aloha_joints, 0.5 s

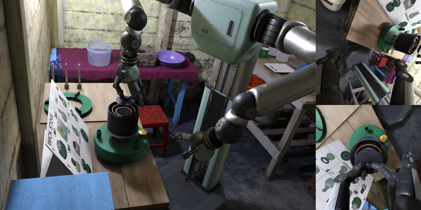R joints 107 24 -115 104 -69 10 49, 508 -106 264, 0 0 -100, -50 87 0, 10, tips 0 -14 145, 23 87 141, 0 13 146, -23 78 145. L joints 100 55 -124 92 -44 32 -141, 543 249 223, -4 -55 -84, -7 -83 55, 126, tips 0 76 145, 23 -74 146, 0 -74 147, -23 -74 146. Torso joints 833. Base. Camera 1170 642 846, -65 -56 -52, -71 69 14
[1.749, 0.952, -2.159, 1.601, -0.764, 0.561, -2.460, 1.00, 0.000, 0.076, 0.145, 0.023, -0.074, 0.146, 0.000, -0.074, 0.147, -0.023, -0.074, 0.146, 1.862, 0.418, -2.012, 1.813, -1.198, 0.180, 0.849, 0.08, 0.000, -0.014, 0.145, 0.023, 0.087, 0.141, 0.000, 0.013, 0.146, -0.023, 0.078, 0.145, 0.833, 0.000, 0.000, 0.000]

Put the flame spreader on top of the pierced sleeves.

[1.748, 0.952, -2.158, 1.601, -0.764, 0.561, -2.461, 1.00, 0.000, 0.076, 0.145, 0.023, -0.074, 0.147, 0.000, -0.073, 0.147, -0.023, -0.075, 0.147, 1.837, 0.396, -2.016, 1.782, -1.184, 0.163, 0.843, 0.00, 0.000, -0.001, 0.139, 0.023, 0.090, 0.140, 0.000, -0.005, 0.138, -0.023, 0.078, 0.145, 0.834, 0.000, 0.000, 0.000]
